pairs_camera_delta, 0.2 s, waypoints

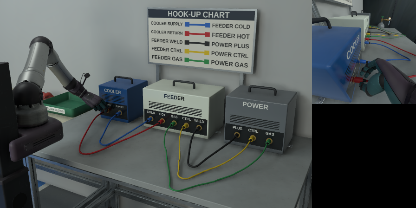R -300 26 2037, 38 64 67, 77 18 -61, 18, tips 12 32 123, 24 63 125, 4 67 126, -10 43 56, -22 42 50. Base. Camera 1547, -2 -95 -31

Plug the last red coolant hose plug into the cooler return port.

position x=-16 y=-27 z=-38 rotation rx=-1.0 ry=-0.2 rz=+0.7 grip=+41 thumb thumb_x=+2 thumb_y=-23 thumb_z=+1 index index_x=+0 index_y=+21 index_z=+0 middle middle_x=+2 middle_y=+19 middle_z=-1 ring ring_x=+0 ring_y=-3 ring_z=+5 little little_x=+0 little_y=-2 little_z=+5
